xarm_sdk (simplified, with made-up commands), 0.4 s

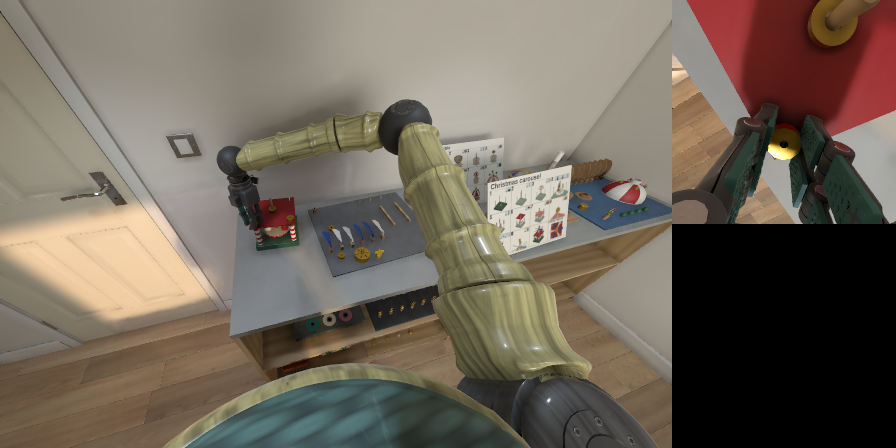R 805 39 950, 0 0 -100, -78 -63 0, 23. Base. Head -21 42. Camera 128 -28 1489, 69 -26 -67, -35 -94 0
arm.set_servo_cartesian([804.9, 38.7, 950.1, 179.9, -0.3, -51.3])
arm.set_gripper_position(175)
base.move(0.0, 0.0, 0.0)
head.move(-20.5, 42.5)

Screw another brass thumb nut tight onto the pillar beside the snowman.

arm.set_servo_cartesian([805.1, 38.5, 951.0, 180.2, 0.0, -100.0])
arm.set_gripper_position(3)
